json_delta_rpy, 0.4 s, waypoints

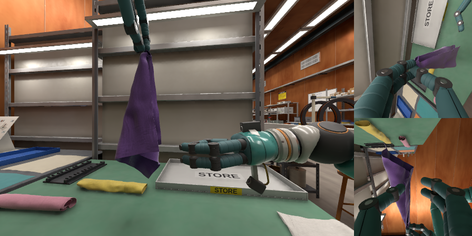R 451 16 189, 1 100 -9, -100 1 -1, 28, tips 0 -23 145, 12 22 147, -12 22 147. L 476 128 420, 70 -1 -71, -71 -9 -70, 0, tips 0 3 145, 12 -3 148, -12 -1 146. Base. Head 7 0. Camera 198 11 252, 99 12 0, 12 -99 0

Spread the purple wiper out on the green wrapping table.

{"right": {"position": {"x": 0.1, "y": 0.1, "z": 0.5}, "thumb": {"thumb_x": 0.0, "thumb_y": -0.6, "thumb_z": 0.0}, "index": {"index_x": 0.0, "index_y": 0.2, "index_z": -0.2}, "middle": {"middle_x": 0.0, "middle_y": -0.6, "middle_z": -0.7}}, "left": {"thumb": {"thumb_x": 0.0, "thumb_y": -12.3, "thumb_z": -6.2}, "index": {"index_x": 0.0, "index_y": 11.8, "index_z": -5.8}, "middle": {"middle_x": 0.0, "middle_y": 9.6, "middle_z": -4.6}}, "base": {"forward": -0.4, "left": 0.2, "turn_left": 0.0}}
